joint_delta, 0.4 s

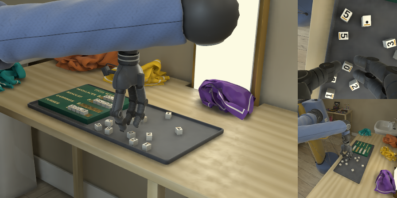R joints -16 100 17 132 -84 7 151, 472 -526 54, 0 1 -100, 97 -26 0, 22, tips 0 -23 177, 15 21 178, -15 22 179. Torso joints 579. Base. Camera -769 -947 629, 90 26 -36, 29 -96 2

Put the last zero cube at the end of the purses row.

R513507481499502502498500t500501500i500499500m500500500 T499 B500500500
